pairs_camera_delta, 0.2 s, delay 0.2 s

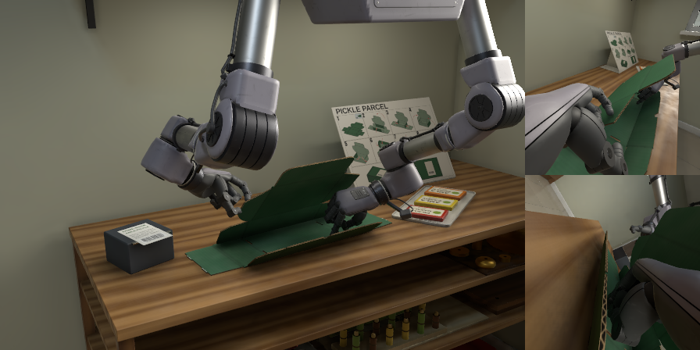R 180 144 1353, -48 74 47, -82 -20 -54, 0, tips 21 44 80, 20 47 124, 5 44 74, -11 40 66, -27 37 60. L -41 77 1192, 65 75 9, -22 30 -93, 29, tips 15 -16 108, 24 -77 109, 5 -44 74, -11 -40 66, -27 -38 60. Base. Camera 525, -3 -96 -27

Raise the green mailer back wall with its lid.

R: position x=+0 y=+9 z=+3 rotation rx=+0.3 ry=+0.2 rz=-0.8 thumb thumb_x=+0 thumb_y=+0 thumb_z=+0 index index_x=+0 index_y=-2 index_z=-1 middle middle_x=+0 middle_y=+0 middle_z=+0 ring ring_x=+0 ring_y=+0 ring_z=+0 little little_x=+0 little_y=+0 little_z=+0 | L: position x=+7 y=+11 z=-10 rotation rx=-0.1 ry=+0.1 rz=+0.0 grip=-1 thumb thumb_x=+0 thumb_y=+0 thumb_z=+0 index index_x=+0 index_y=+1 index_z=+1 middle middle_x=+0 middle_y=+0 middle_z=+0 ring ring_x=+0 ring_y=+0 ring_z=+0 little little_x=+0 little_y=+0 little_z=+0
